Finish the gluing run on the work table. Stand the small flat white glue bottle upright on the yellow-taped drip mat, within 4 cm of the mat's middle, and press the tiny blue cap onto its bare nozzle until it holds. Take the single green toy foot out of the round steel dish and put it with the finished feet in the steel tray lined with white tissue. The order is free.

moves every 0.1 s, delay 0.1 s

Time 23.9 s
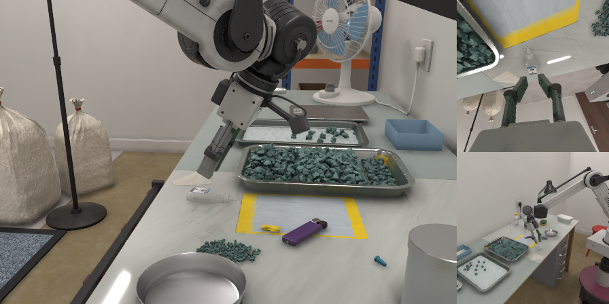C519 R490566423455588513472500404025e420457359

R497518501
R496522500
R497523500
R498521500
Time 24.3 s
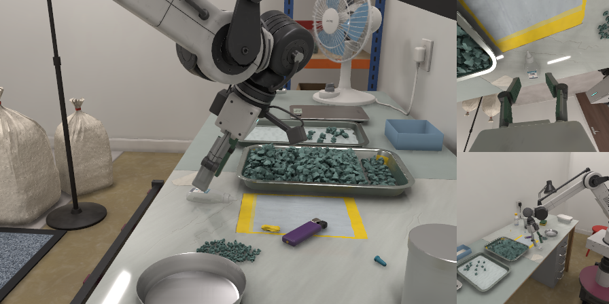C519 R489571424455588513472500404055e422458360

R500516500
R500512500
hold
R500503500
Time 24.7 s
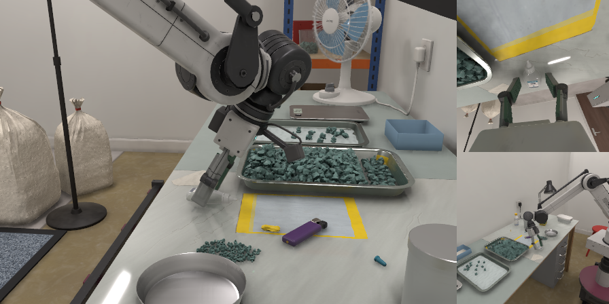C519 R489577424455588513472500404055e424461361

hold
hold
R500500500500501500478
hold
hold
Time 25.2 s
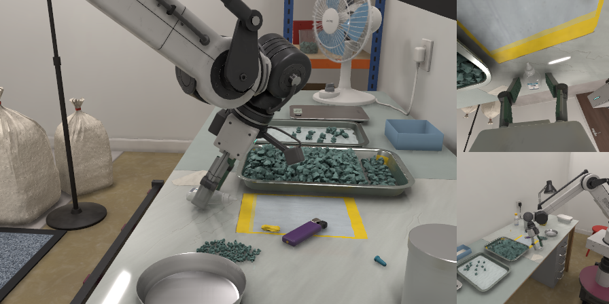C519 R489578424455588513471500404055e424461362

hold
hold
hold
R500500500500499500497
hold
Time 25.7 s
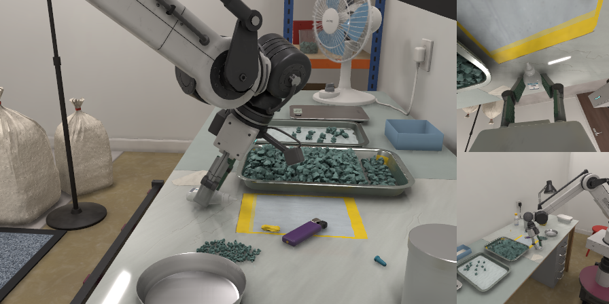C519 R489578424455588514471500404035e424461361

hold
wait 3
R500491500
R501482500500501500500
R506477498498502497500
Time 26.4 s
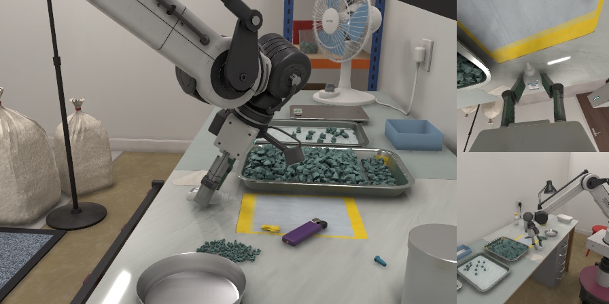C519 R489578424455588513472500404035e424461361

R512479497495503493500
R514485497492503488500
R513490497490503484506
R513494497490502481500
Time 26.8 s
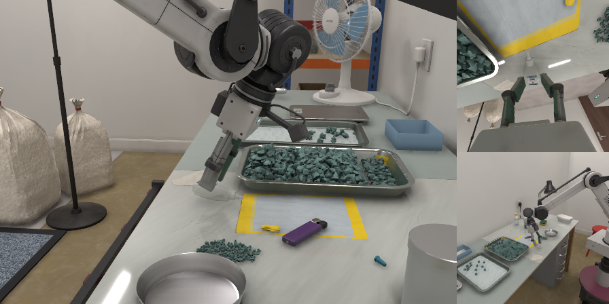C519 R492570423461592510469497405036e420457360

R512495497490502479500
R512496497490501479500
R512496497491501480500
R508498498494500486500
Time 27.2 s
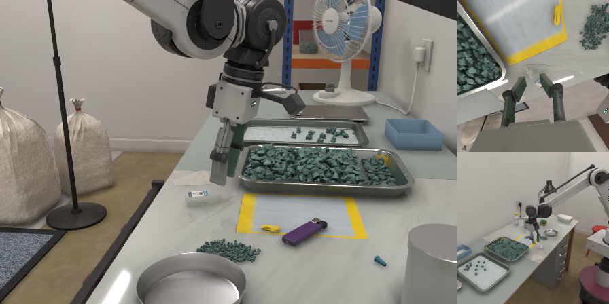C519 R496569422481598501465494406032e413452360

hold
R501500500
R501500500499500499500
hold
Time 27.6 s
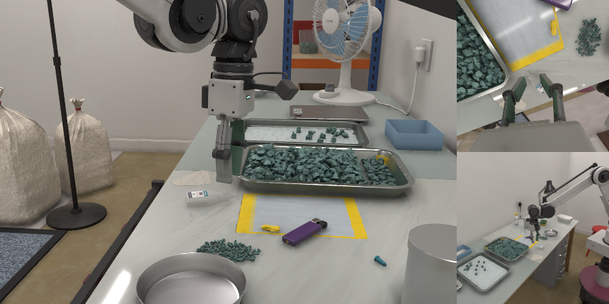C519 R498568421496600494464493407032e410450360

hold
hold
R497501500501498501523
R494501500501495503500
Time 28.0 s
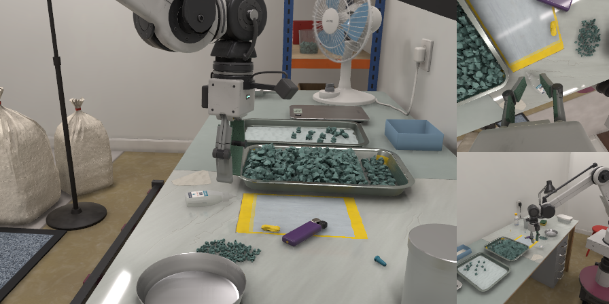C519 R499568421497600493464492407032e410450361

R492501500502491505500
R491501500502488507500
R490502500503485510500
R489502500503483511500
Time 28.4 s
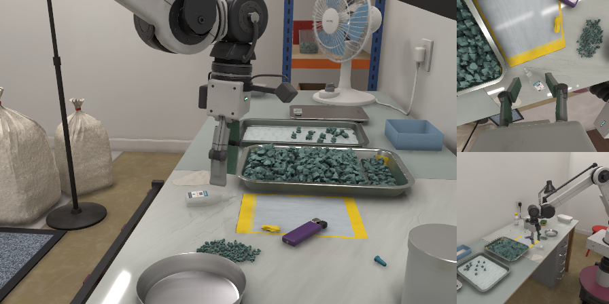C519 R496568421491599495475492403055e410450360

R489503501503481512500
R489503501504480512500
R489504501504481512500
R490505500503482511500
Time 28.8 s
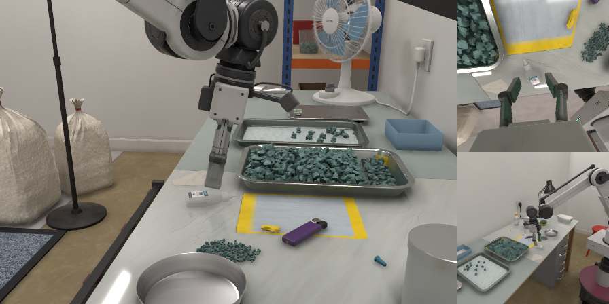C519 R492569421478597495499495400055e413452361

R492506500503484510500
R494509500502487509500
R496514500502492506500
R498519500501496503500
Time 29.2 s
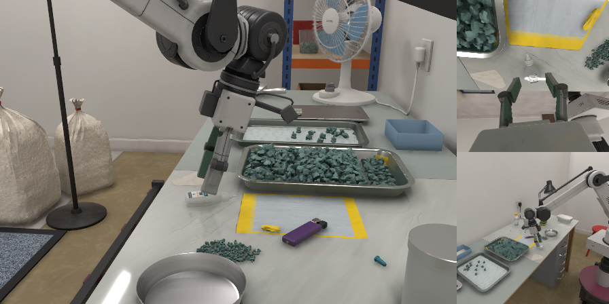C519 R489572421468594494518499402055e416456363

R499518499
R500515500
R500509500
hold
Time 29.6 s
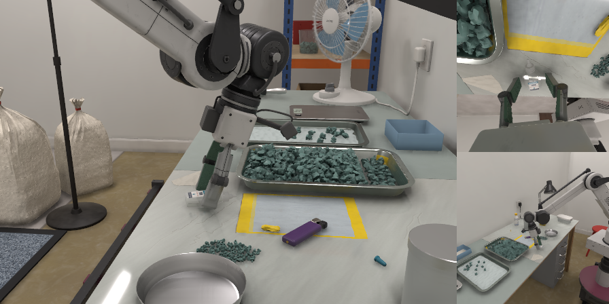C519 R489578421466594493520500402055e419459365

hold
hold
R500500500500500500478
hold
hold
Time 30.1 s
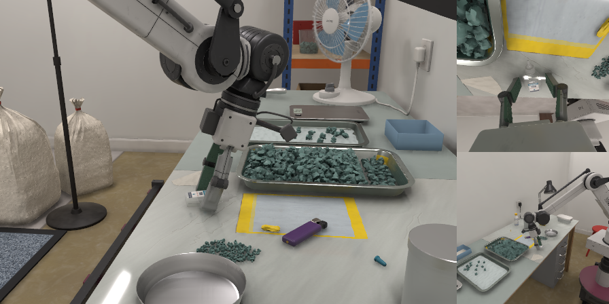C519 R489578421467594493520500402053e420459365

hold
hold
hold
R500491500500500500497
R501483500500500499497
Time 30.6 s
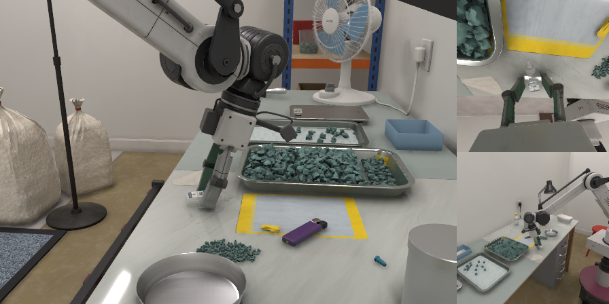C519 R489578421467594493520500402035e420459365

R506477499498502496497
R511479498497503492500
R514484497495505487500
R513489497494506483500
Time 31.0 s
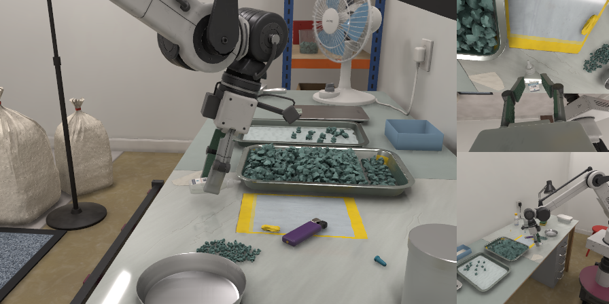C519 R491571421472596492517497402035e417456364

R512493498494506480500
R511495498495505478500
R511496498495504477500
R511496497496504477500
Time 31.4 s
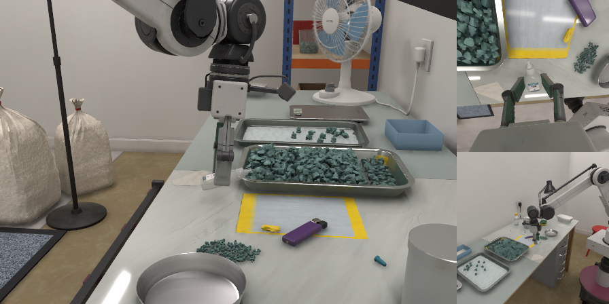C519 R495568420494599486508487401035e410451362

R512497498497504476500
R513497497498503476500
R513497498499503476500
R513497497499502477500
